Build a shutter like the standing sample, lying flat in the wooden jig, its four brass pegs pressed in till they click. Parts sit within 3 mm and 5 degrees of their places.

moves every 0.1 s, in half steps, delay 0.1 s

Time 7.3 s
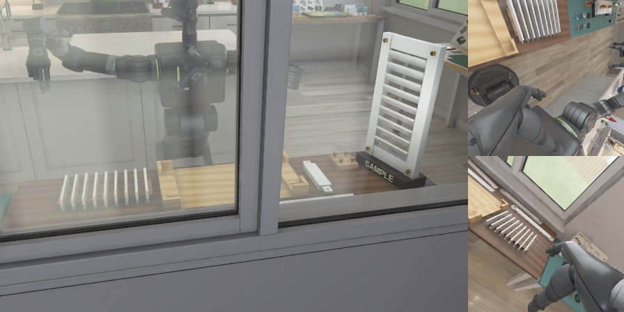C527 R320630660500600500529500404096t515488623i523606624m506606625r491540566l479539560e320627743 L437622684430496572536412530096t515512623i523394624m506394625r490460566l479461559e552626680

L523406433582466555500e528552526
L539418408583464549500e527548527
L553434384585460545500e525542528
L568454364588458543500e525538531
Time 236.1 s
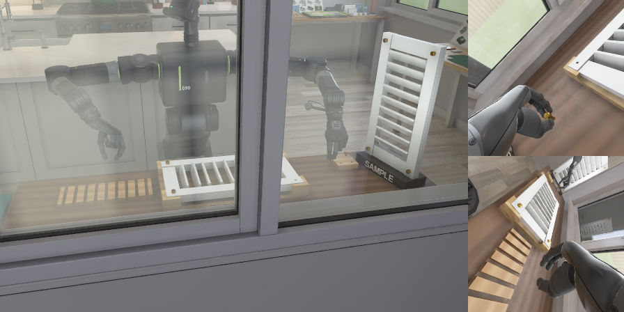C527 R390677603502591458600500506023t515528625i524565625m506566626r490540566l478539559e323632683 L587692639500600500504500600009t515465624i523441625m506442625r490458558l478459552e586635740

L415496429500532500500e489510425
L417494431500532500500
L417494431498532501500
L418496432500532500500
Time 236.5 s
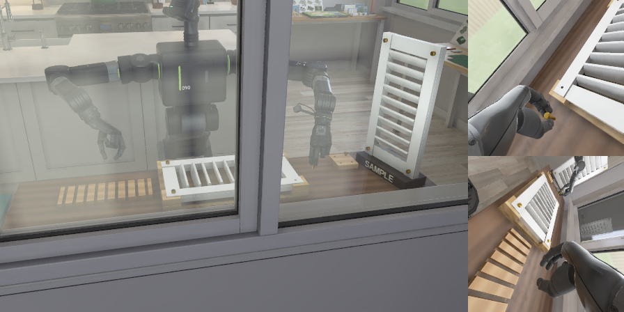C527 R390677603502591458600500506023t515528625i524565625m506566626r490540566l478539559e323632683 L569691624499600500528500596009t515465624i523441625m507442625r490458558l478459552e583638724

L423494436499528498500
L439500449497524500500
L462512469498516501500
L484516487
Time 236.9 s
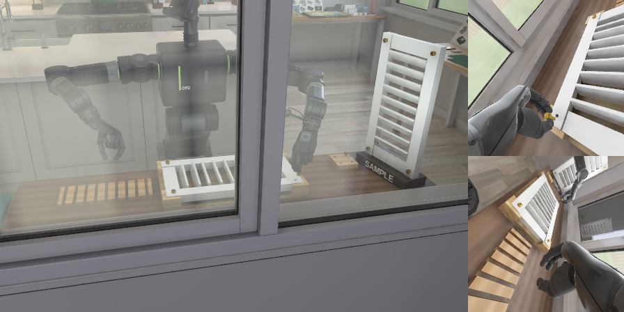C527 R389677603502591458600500506023t515528625i524565625m506566626r490540566l478539559e323632683 L556692613500600500544500590009t515465624i523441625m507442625r490458558l478459552e578640712

L495508497
hold
L500498503
hold
L501500502
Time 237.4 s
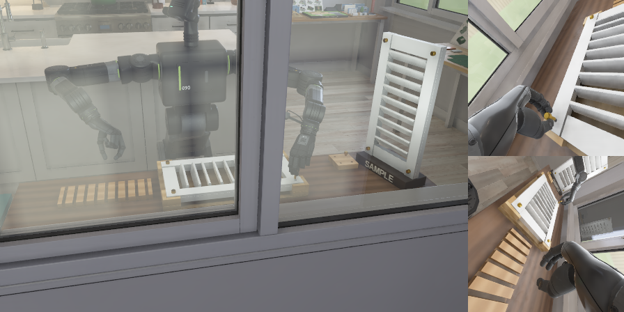C527 R389677603502591458600500506023t515528625i524565625m506566626r490540566l478539559e323632683 L555694612499600500545500589009t515465624i523441625m507442625r490458558l478459552e576641710

L502504503499500498500
L501506502e501496502
L501508502
L501506502
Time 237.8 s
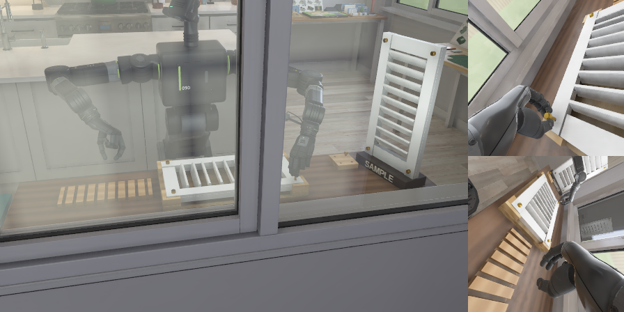C527 R389677603502591458600500506023t515528625i524565625m506566626r490540566l478539559e323632683 L555695612500600499545501589009t515465624i523441625m507442625r490458558l478459552e576641710

L501508502
L501512502
L501498502t501491497m499505498r499499499
Lt501493498i500502499m499504498
